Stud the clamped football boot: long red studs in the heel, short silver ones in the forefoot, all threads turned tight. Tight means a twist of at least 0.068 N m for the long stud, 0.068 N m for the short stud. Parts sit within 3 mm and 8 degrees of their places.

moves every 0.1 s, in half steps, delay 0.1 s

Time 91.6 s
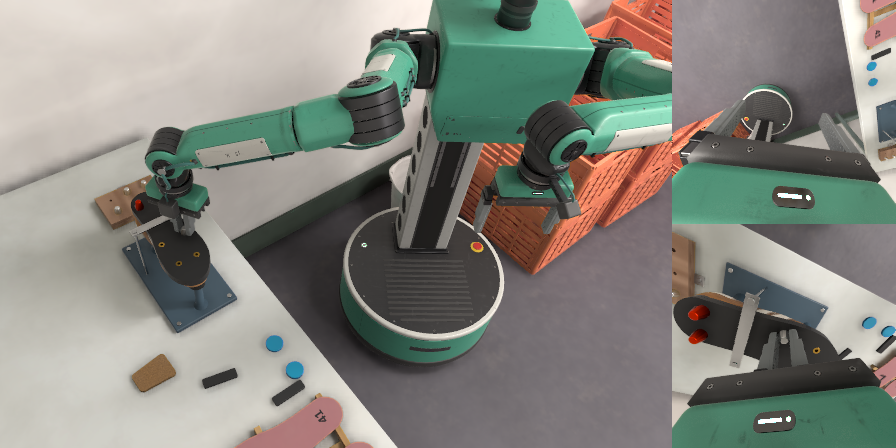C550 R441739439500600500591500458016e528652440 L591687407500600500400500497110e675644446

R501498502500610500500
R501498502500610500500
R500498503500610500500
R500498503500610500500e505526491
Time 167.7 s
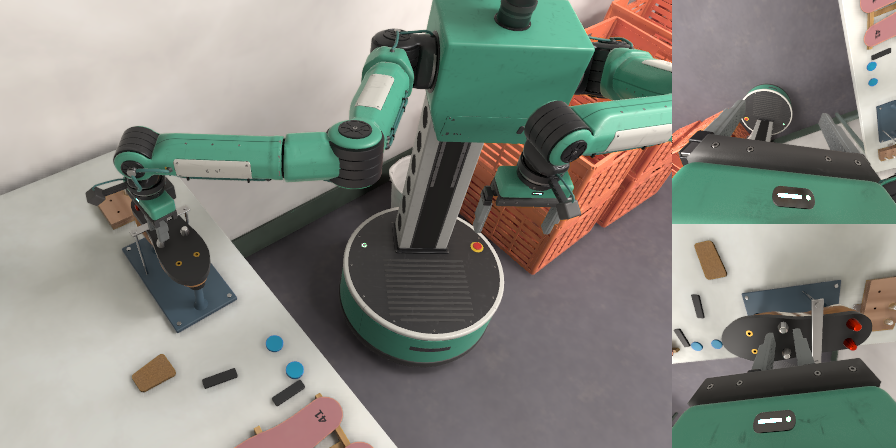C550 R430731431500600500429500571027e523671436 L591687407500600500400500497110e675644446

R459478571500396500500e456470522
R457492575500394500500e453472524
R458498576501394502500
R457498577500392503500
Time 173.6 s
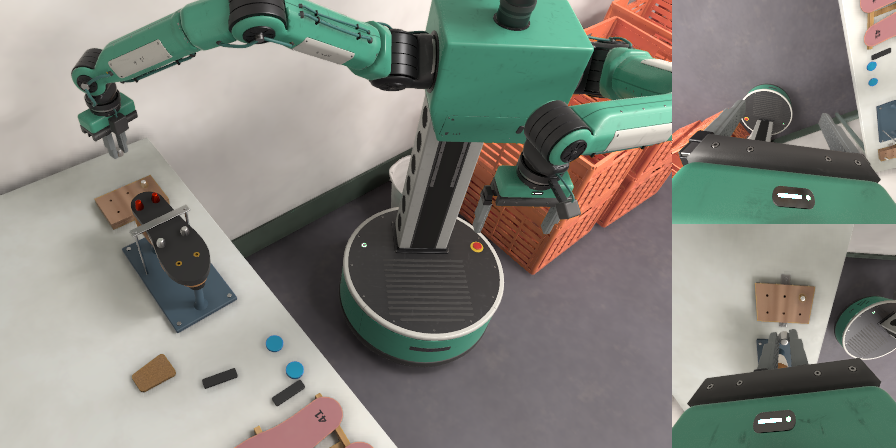C550 R397733488500600500561501580016e479634484 L591687407501600500400501497110e676644446

R568472418500482500500e561474455
R572486417500482500500e560482453
R574494416499480498500e556488458
R572496417499480498500e553492464
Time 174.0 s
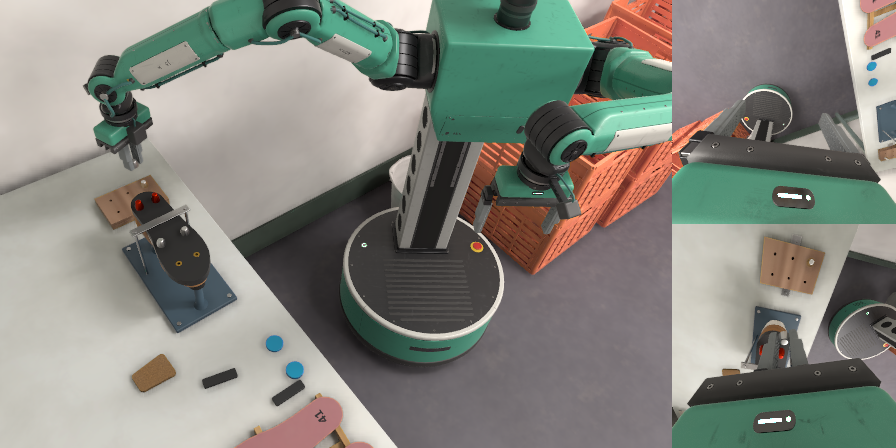C550 R411726470499600500548500587016e493627475 L591687407501600500400501497110e675644446

R571496416500480500500
R571496416500482500500
R573496415499482498500
R573496415499480498500
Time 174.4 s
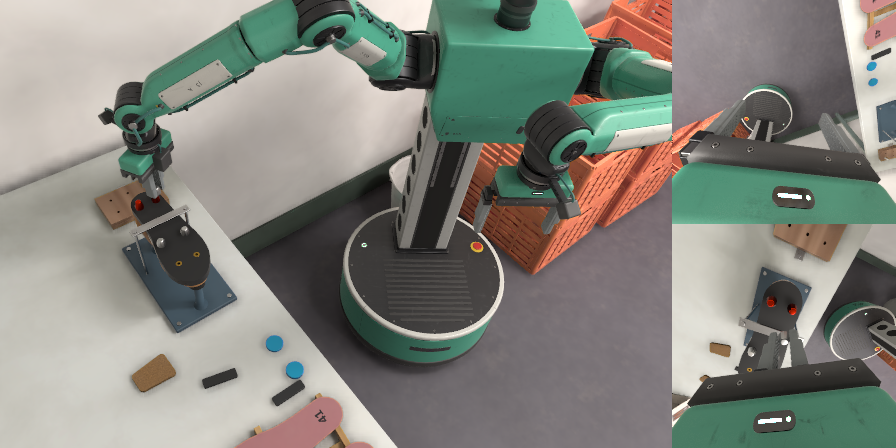C550 R427726452499600500535500594016e506624468 L591687407501600500400501497110e675644446

R572498417500480500500
R568502421500480500500
R563508428497482500500
R543518451497486500500
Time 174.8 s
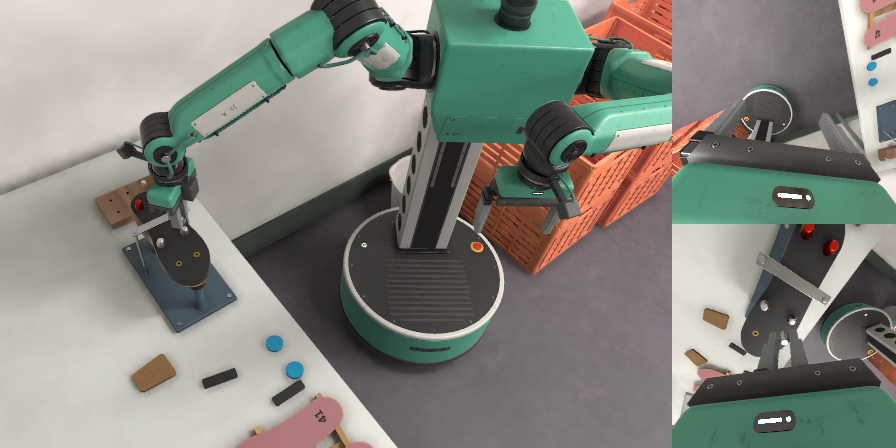C550 R442726433500600501520500598016e517624461 L591687407500600500400500497110e675644446

R523524477500490500500
R508514494500494500500
hold
hold
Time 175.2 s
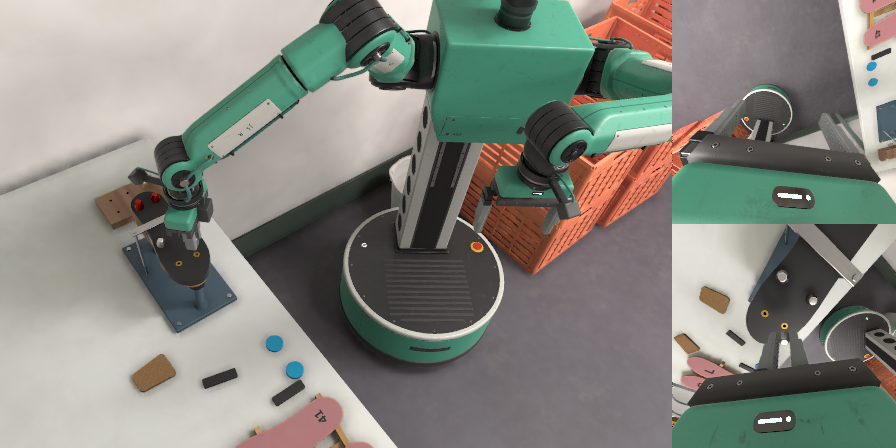C550 R448731425500600500512500599016e520626459 L591687407501600500400501497110e675644446

hold
R502508503
R502518503
R501524504
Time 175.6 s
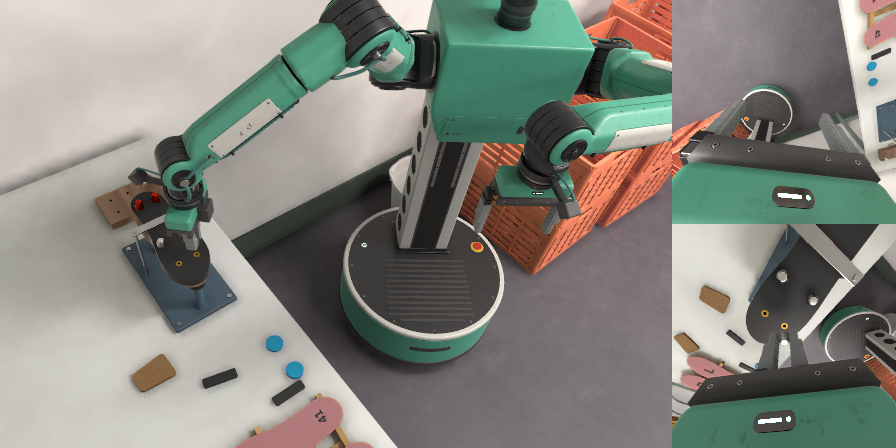C550 R448731425500600500512500599016e520626459 L591687407500600499400500497110e675644446

R502522503
R502518503
R501514502
R501510502
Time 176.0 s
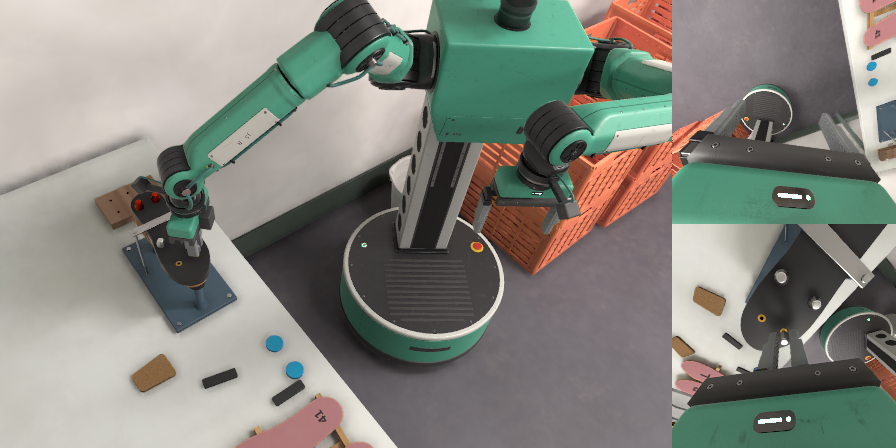C550 R448737426500600500512500599016e518629457 L591687407501600500400501497110e675644446

R502506503
hold
hold
hold
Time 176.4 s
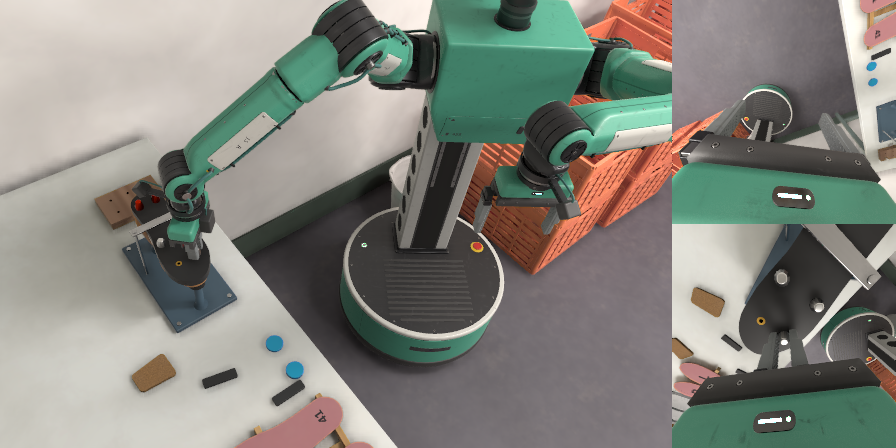C550 R448739425500600500512500599016e518629457 L591687407501600500400500497110e675644446

R502496503500526500500
R502496503500554500500
R502498503500580500500
R502498503500600500500
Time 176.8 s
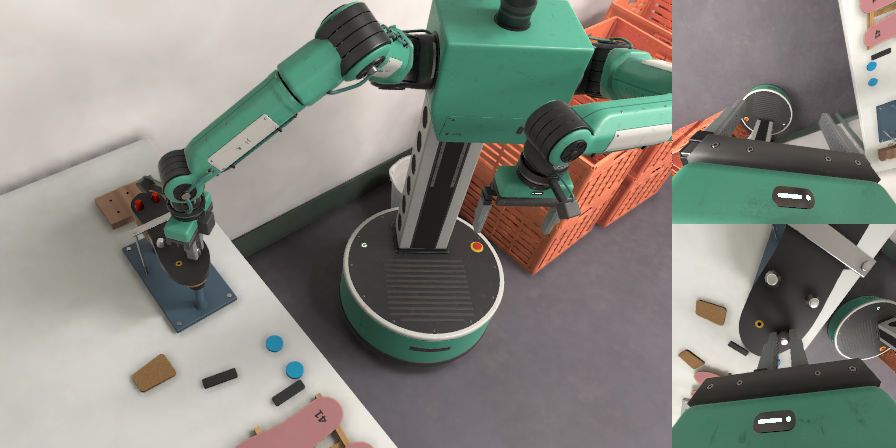C550 R448739425500600500531500595016e519631455 L591687407501600500400501497110e675644446

R502498503500608500500
R502498503500610500500
R502498503502610499500
R502498503502610499500
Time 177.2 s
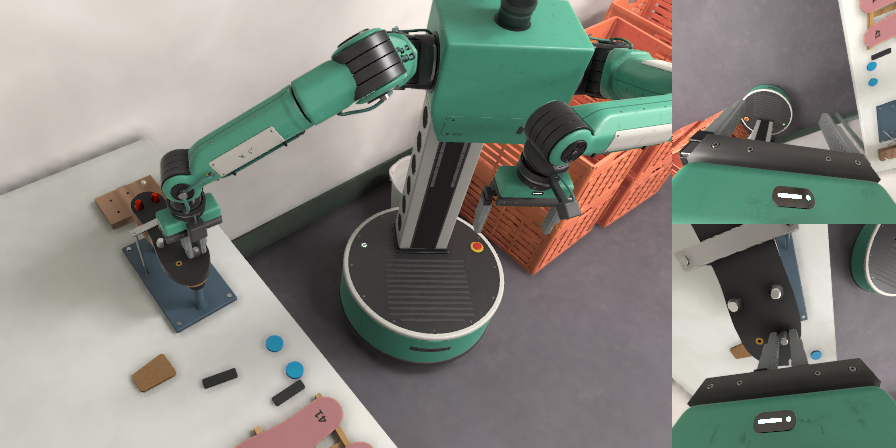C550 R448739426500600499590501544016e526638448 L591687407501600500400500497110e675644446

R502498503500610500500
R501498502501610502500
R500498503502610499500
R500498503500610500500
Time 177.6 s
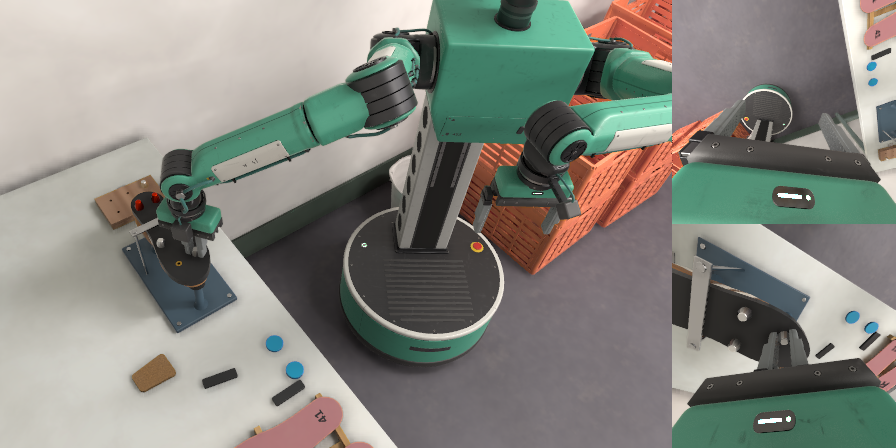C550 R449739425500600499593500463016e532646442 L591687407501600500400500497110e675644446

R500498503501610502500
R500498503501610502500
R500498503501612502500
R501500504500610500500e507532487
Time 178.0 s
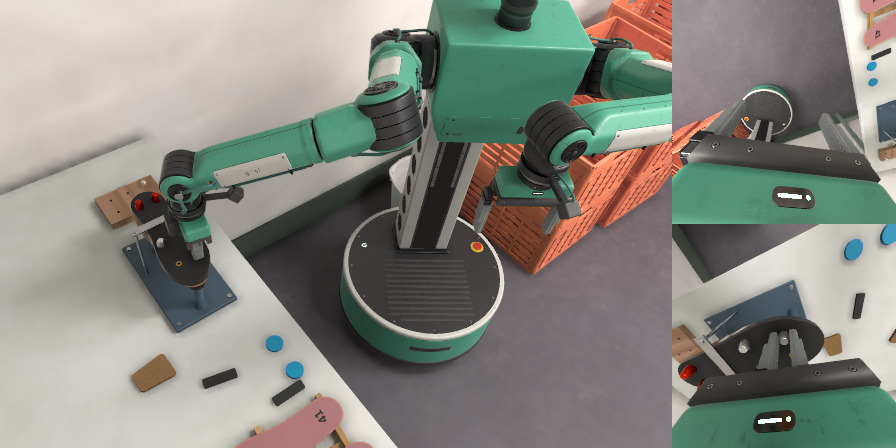C550 R449739425500600499535499406016e536654438 L591687407500600500400500497110e675644446

R499500506500610500500
R499500506502610499500
R499500506502610499500
R499500506503612500500
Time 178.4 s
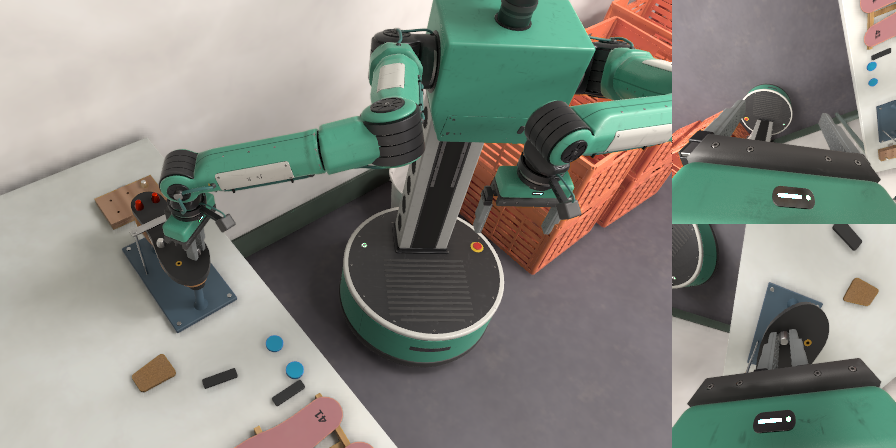C550 R449739425500600499454499411016e538660435 L591687407500600500400500497110e675644446

R499500506503610500500e505524493
R501500507500610500500
R501500507500610500500
R501500507502610499500
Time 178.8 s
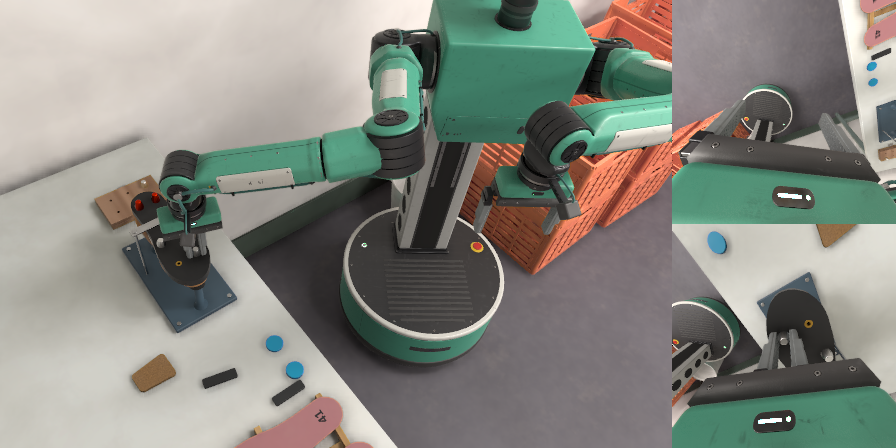C550 R449740425500600499403499475016e539665434 L591687407500600500400500497110e675644446

R501500507502604499500
R501500507502592499500
R502500506502560499500
R502500506502522499510
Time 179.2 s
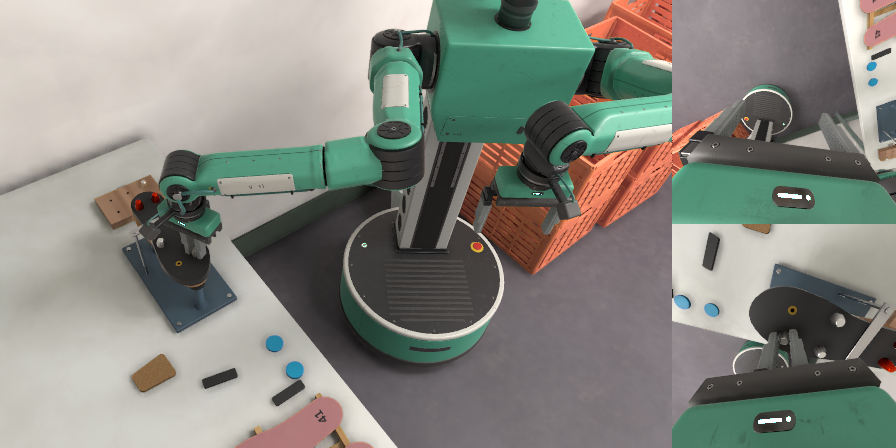C550 R449740425500600499413500549016e540670433 L591687407500600500400500497110e675644446

R502500506500480500508
R502498506500444500500
R502496503500416500500e495484504
R501496502500398500500
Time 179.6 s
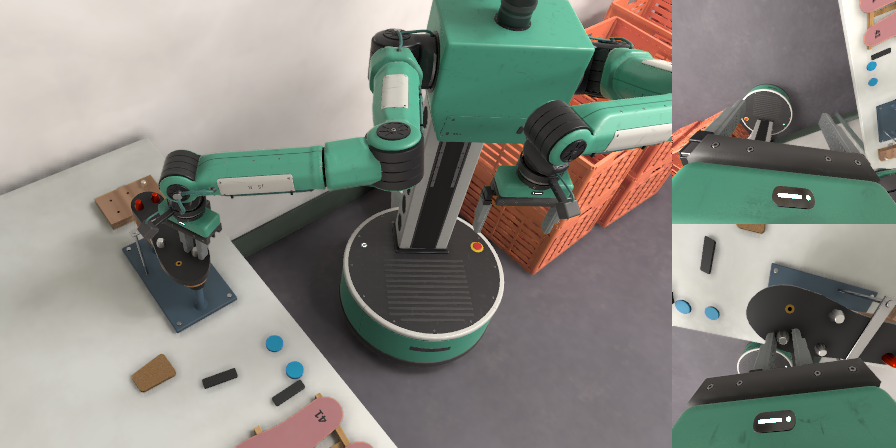C550 R449740426500600499409500541024e540670433 L591687407501600499400500497110e675644446

R501498502501390502500
R501498502501390502500
R501496502500390500500e492478506
R502496503498390501500
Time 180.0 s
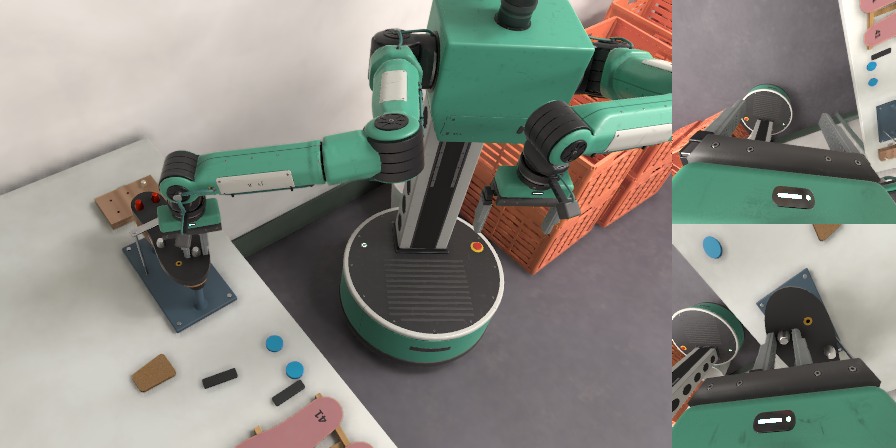C550 R449740426500600500407500462024e539666434 L591687407500600500400500497110e675644446

R502496503498390501500
R501496502500390500500
R501496502501390502500e489476509
R501498502498388501500
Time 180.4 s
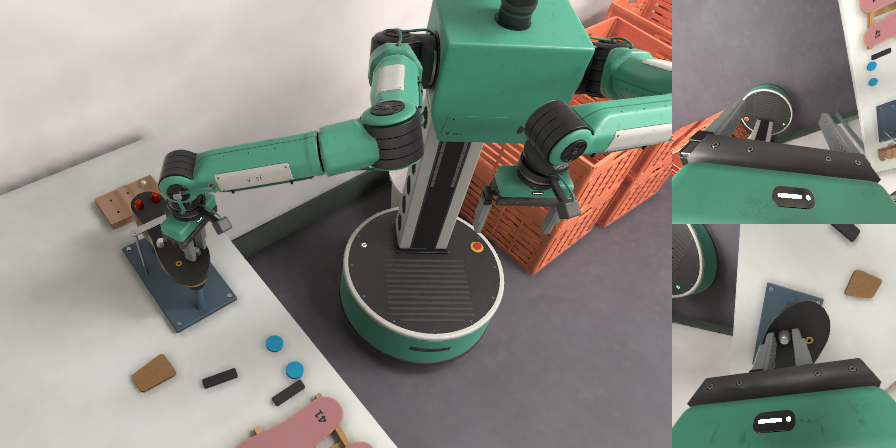C550 R449740426500600500465500406024e537660436 L591687407500600500400500497110e675644446

R502496503498390501500
R502496503500392500500
R501496502500390500500
R501498502500390500500e484470515
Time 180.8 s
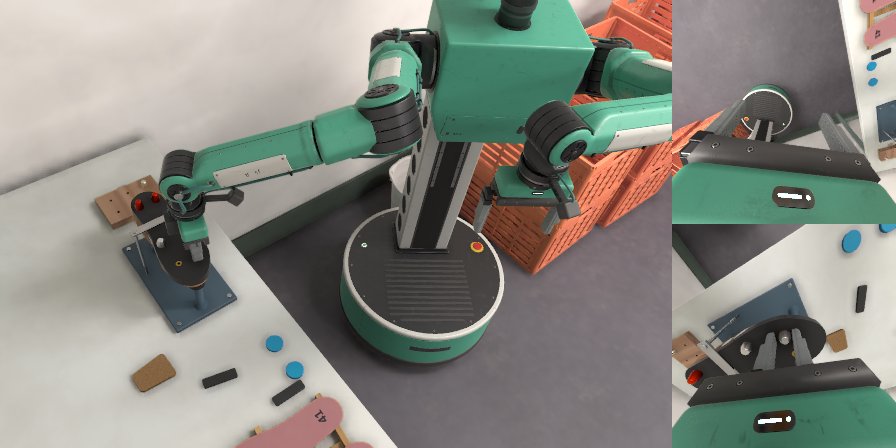C550 R449740426500600500547500412024e535654438 L591687407500600500400500497110e675644446

R503496500498388501500
R502496503498390501500
R502496503498392501500
R501496502500390500500
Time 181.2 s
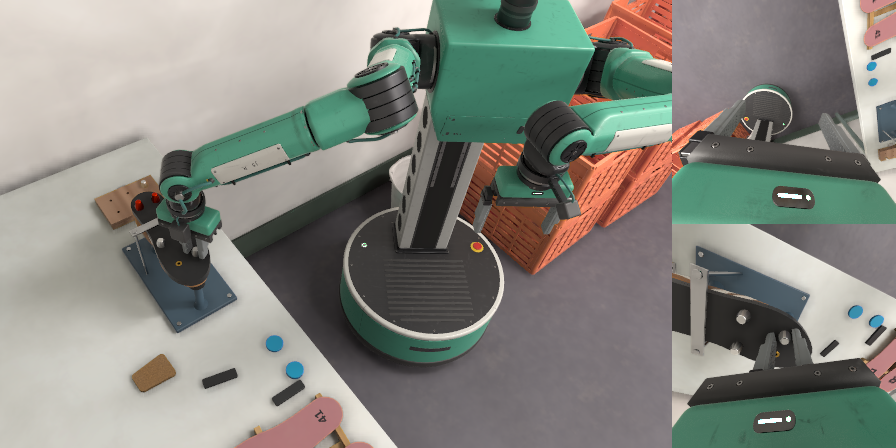C550 R448739425500600500597500476024e531646442 L591687407500600500400500497110e675644446

R501496502500388500500
R501498502498390501500
R502496503498390501500
R502496503500390500500e466468532
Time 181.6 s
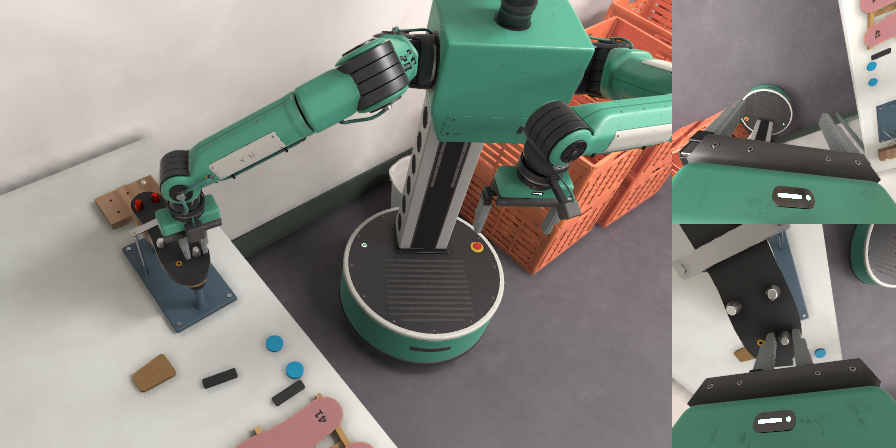C550 R448739425500600499583500556024e526638447 L591687407500600500400500497110e675644446

R503496500500396500500
R501496502500410500500
R501496502500446500500
R503496500500480500500
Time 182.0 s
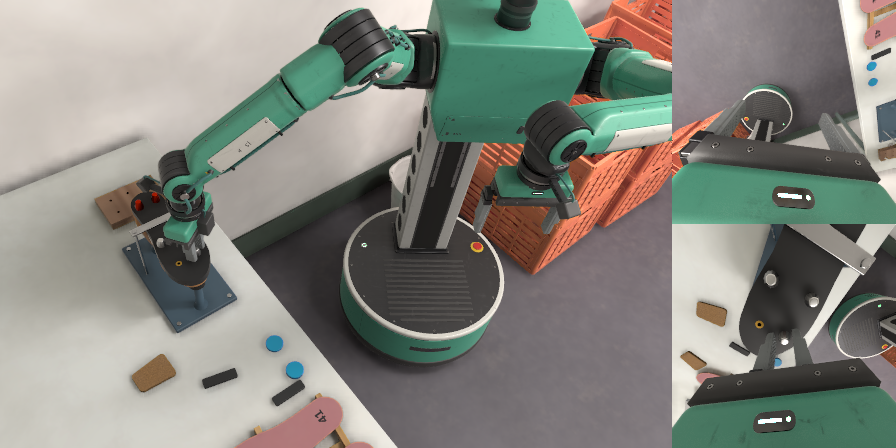C550 R448739425500600500520500598024e519631455 L591687407500600500400500497110e675644446

R502498503
R502498503
hold
hold
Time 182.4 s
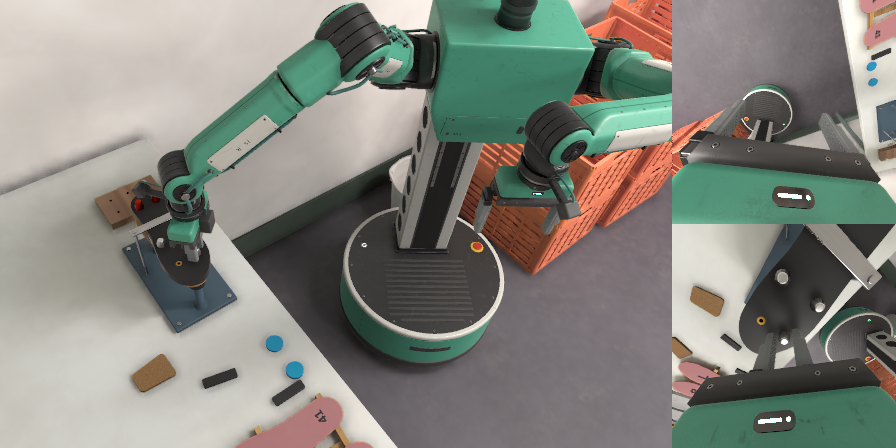C550 R448739425500600500511500599024e519631455 L591687407500600500400500497110e675644446

R502498503500526500486
R502498503500556500500
R501498502500582500500
R501498502500600500500
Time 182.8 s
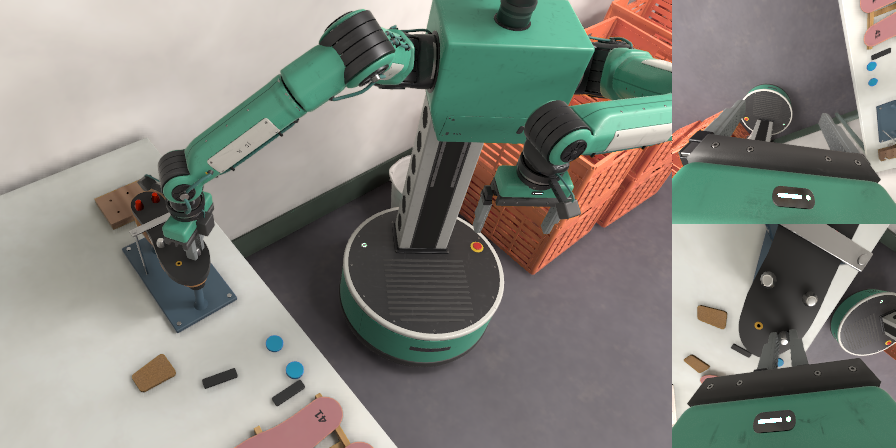C550 R448739425500600500539500592016e520632453 L591687407501600500400500497110e675644446

R501498502501608502500
R501498502501610502500
R501498502500610500490
R501498502500610500500
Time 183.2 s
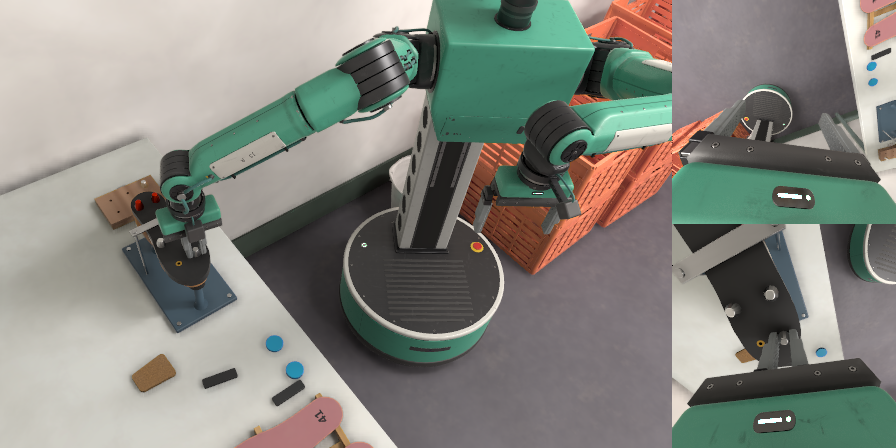C550 R449739426500600500594500535016e527639447 L591687407500600500400500497110e675644446

R501498502501610502500
R501498502501610502500
R501498502500610500500
R500498503500610500500
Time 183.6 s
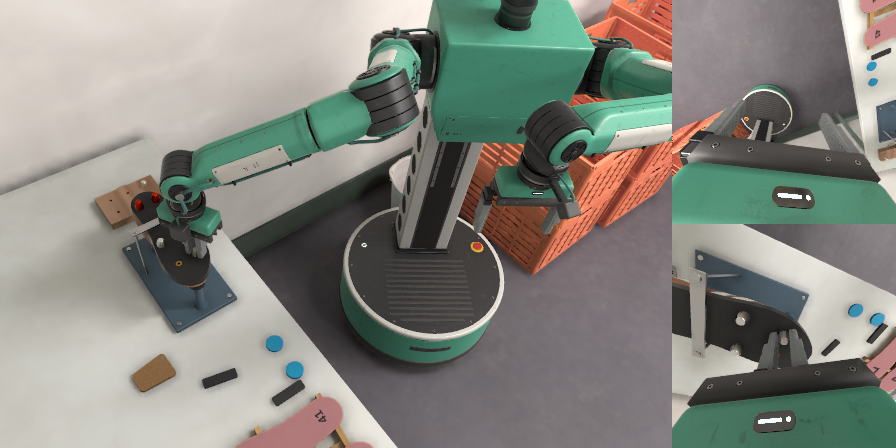C550 R449739425500600500589500454016e533648441 L591687407500600500400500497110e675644446

R500498503500610500500
R500498503501610502500
R500498503501610502500e510532487
R500498503500610500500
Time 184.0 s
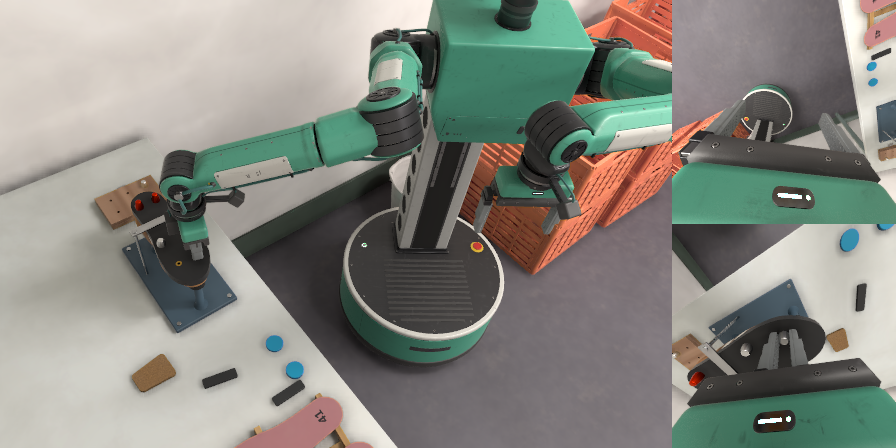C550 R449739425500600500525500403016e536655437 L591687407500600500400500497110e675644446

R500498503500610500500
R498498504500610500500
R498498504500610500500
R499498506500610500500
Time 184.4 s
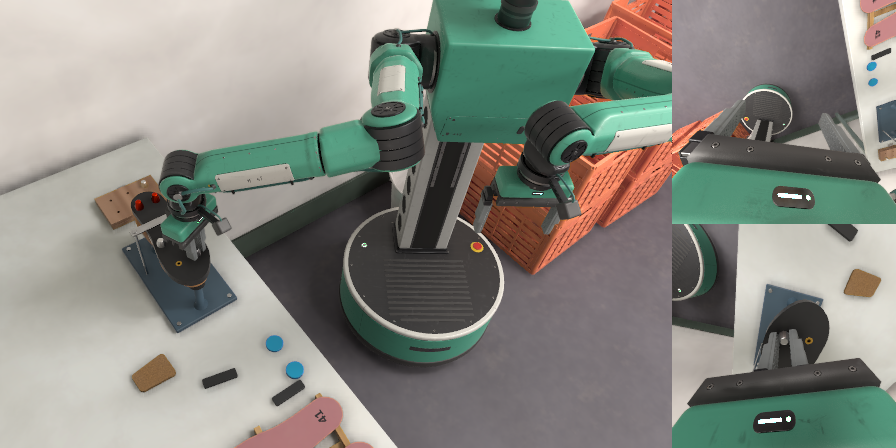C550 R449740425500600499445500417016e538661435 L591687407500600500400500497110e675644446

R499498506501610502500e505522493
R499498506502610499500
R499498506502612499500
R499498506500608500500
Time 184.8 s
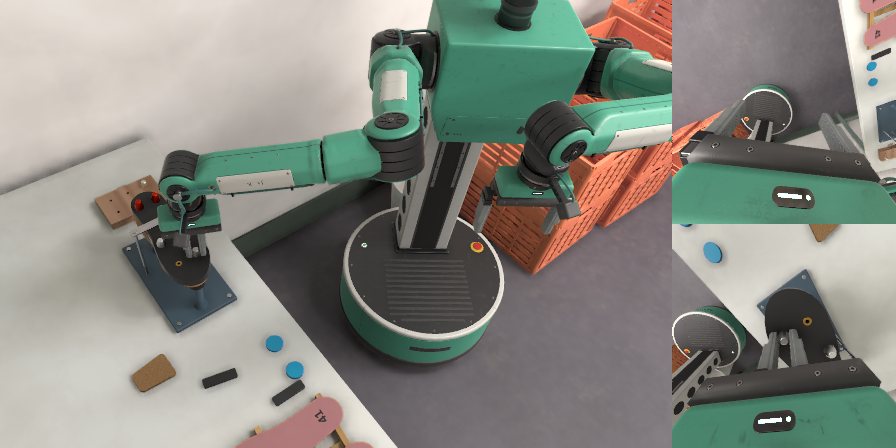C550 R449740425500600499401500485016e539666434 L591687407501600500400500497110e675644446

R501498504500602500500
R501498504502592499500
R502498506502560499500
R502498506500522500510
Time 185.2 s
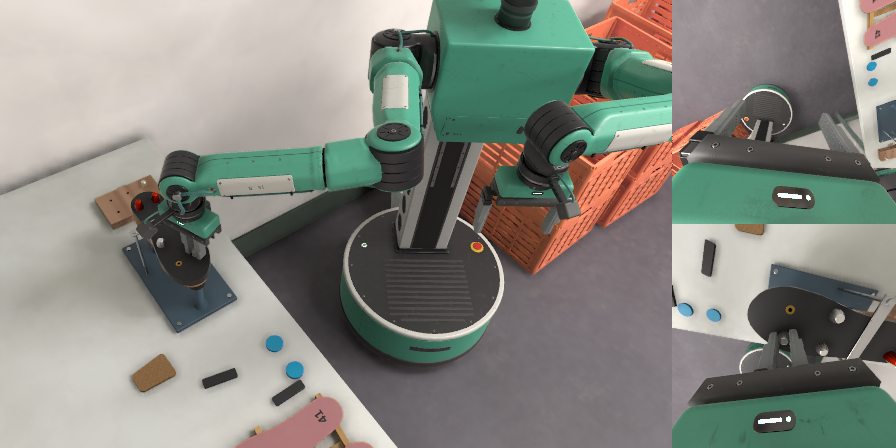C550 R449740425500600500416500554016e540670433 L591687407501600500400500497110e675644446

R502498506500480500508
R501498504500444500500
R501498502500416500500e495486504
R501498502500398500500
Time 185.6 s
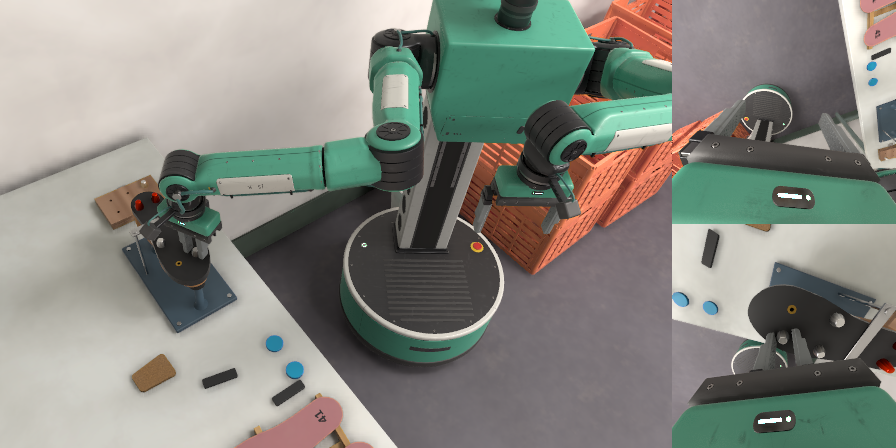C550 R449740426500600500406500533024e540670433 L591687407500600500400500497110e675644446

R502496503501392502500
R502496503500390503500
R501496502500390500500e492478506
R501498502500390500500
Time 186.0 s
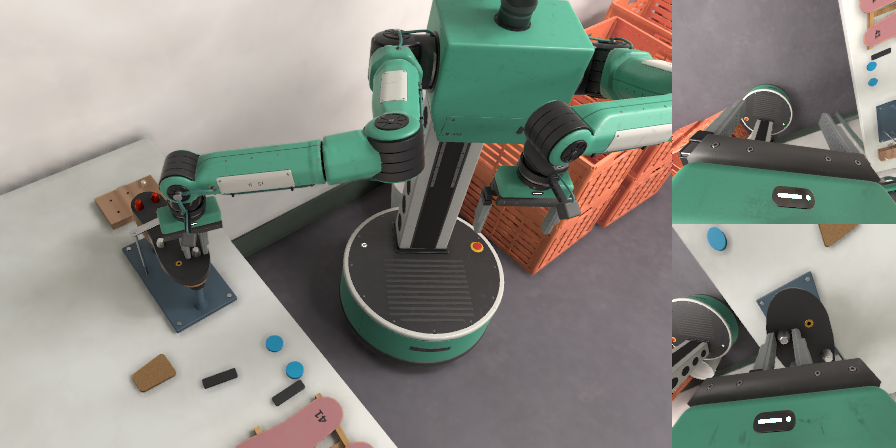C550 R449740426500600500412500453024e539666434 L591687407500600500400500497110e675644446

R501498502500390500500
R502496503498390501500
R502496503498390501500
R501496502498390501500e489476509
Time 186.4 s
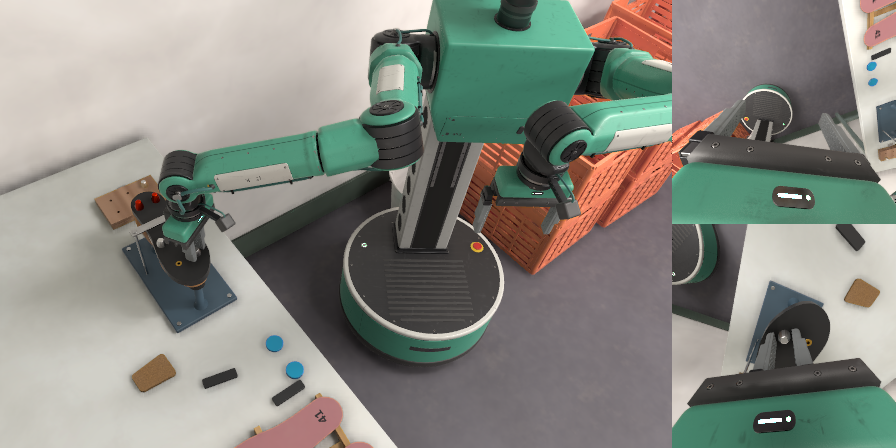C550 R449740426500600499476500403024e537661436 L591687407501600500400500497110e675644446

R501498502501390502500
R501496502501390502500
R502496503500390500500e486470514
R502496503498388501500
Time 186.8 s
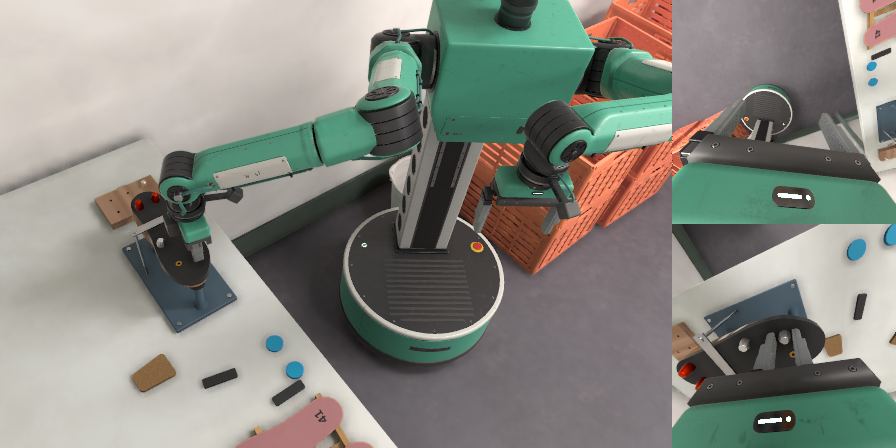C550 R448740425500600500556500417024e536655438 L591687407500600500400500497110e675644446

R502498503498390501500
R501498502500390500500
R503496500500390500500
R501496502500392500500
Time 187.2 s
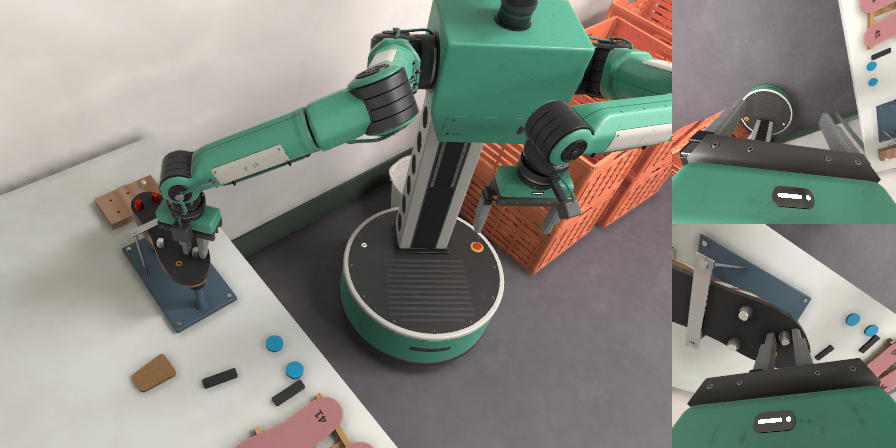C550 R448740425500600500599500486024e532647441 L591687407500600500400500497110e675644446

R501496502500390500500e473466524
R501496502500390500500
R502496503498390501500
R502498503498392501500
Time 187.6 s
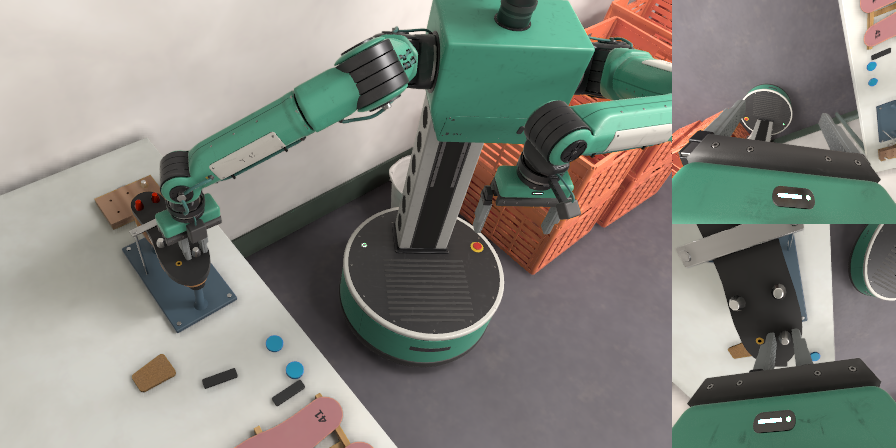C550 R448739425500600500577500564024e527639447 L591687407500600500400500497110e675644446

R503496500500396500500
R503496500500408500500
R501496502500444500500
hold
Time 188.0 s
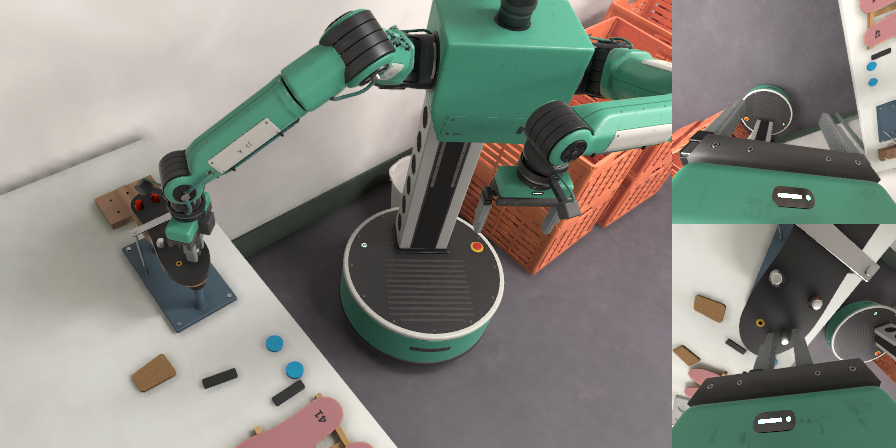C550 R448739425500600500515500599024e521632454 L591687407500600500400500497110e675644446

R501498502500498500500
R504498502
R502496503500504500486
R502496503500526500500
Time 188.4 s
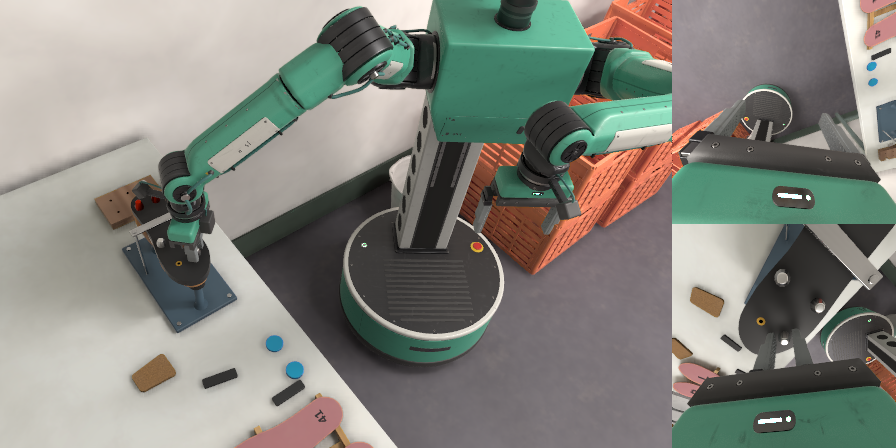C550 R448739425500600500512500599022e520632454 L591687407500600500400500497110e675644446

R501496502500552500500
R501498502500580500500
R501498502500600500500
R501498502500608500490
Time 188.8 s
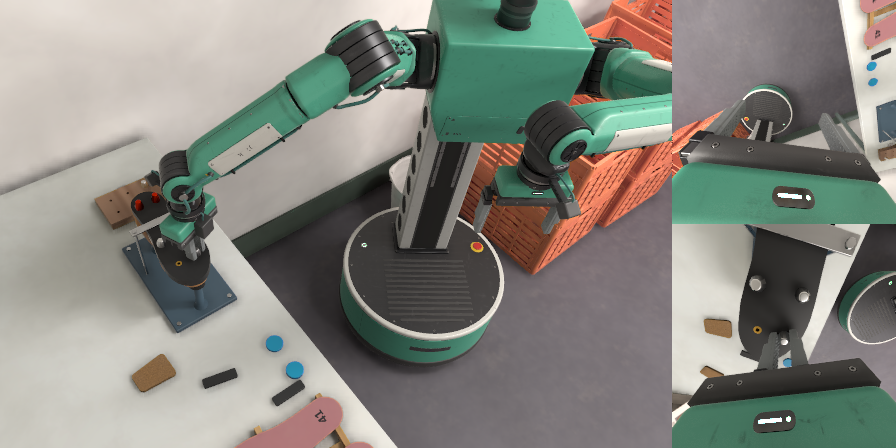C550 R448739425500600500556500583016e523635451 L591687407500600500400500497110e675644446

R500498503501610502500
R500498503501610502500
R500498503500610500500
R500498503500610500500
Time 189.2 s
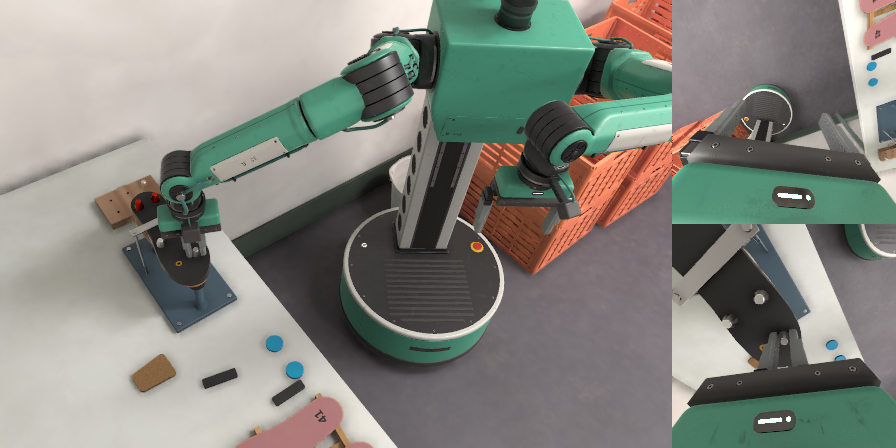C550 R449740425500600500599500515016e529642445 L591687407500600500400500497110e675644446

R500498503500612500500
R500498503501610502500
R500498503501610502500
R500498503500610500500
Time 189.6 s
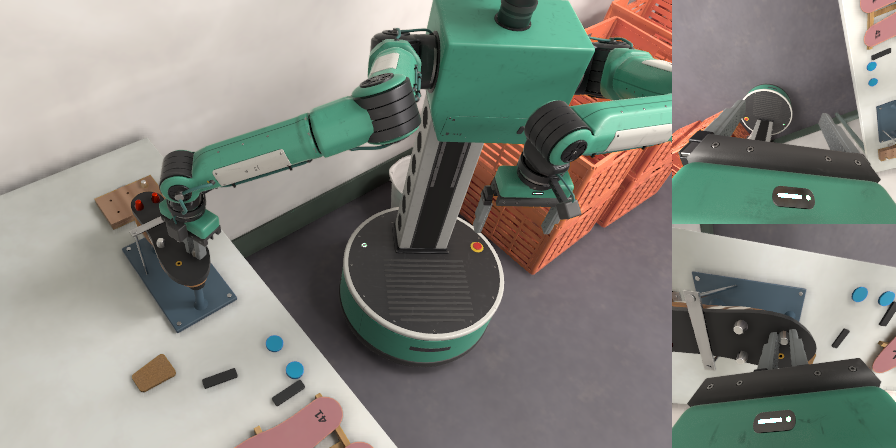C550 R449740425500600500577500437016e534650440 L591687407500600500400500497110e675644446

R500498503500610500500
R500498503501610502500
R498498504501610502500e507528489
R498498504500610500500
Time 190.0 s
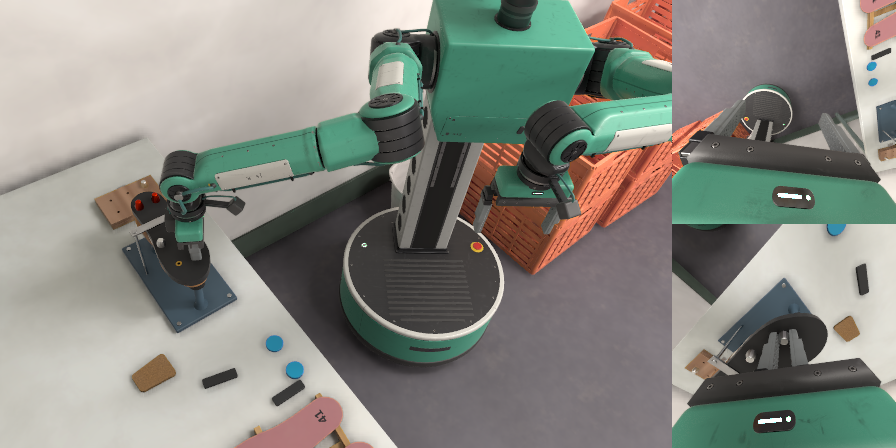C550 R449740425500600499504499400016e537658436 L591687407500600500400500497110e675644446

R498498504500610500500
R498498504500612500500
R499498506500612500500
R499498506502610499500
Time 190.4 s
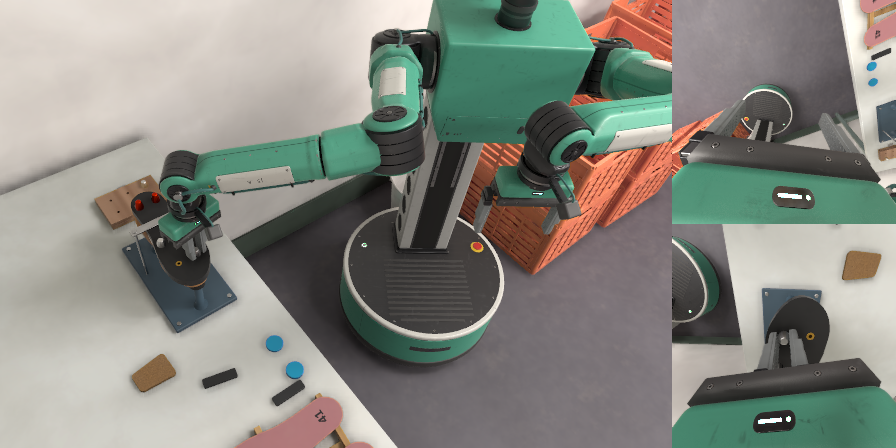C550 R449740425500600499429499430016e538663435 L591687407500600500400500497110e675644446

R499498506502610499500
R499498506500610500500
R499498506500610500500e502520496
R499498506502604499500
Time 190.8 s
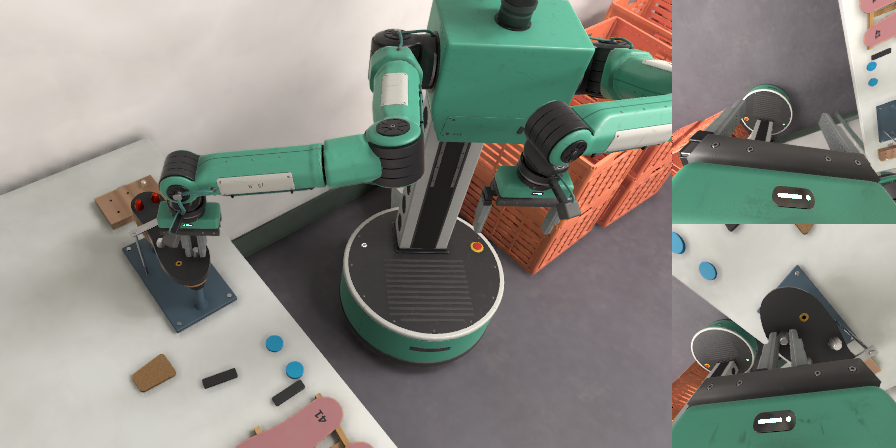C550 R449740425500600499400500506016e540668433 L591687407500600500400500497110e675644446

R499498506502592499500
R499498506500558500500
R501498504500522500510
R501498504500480500508
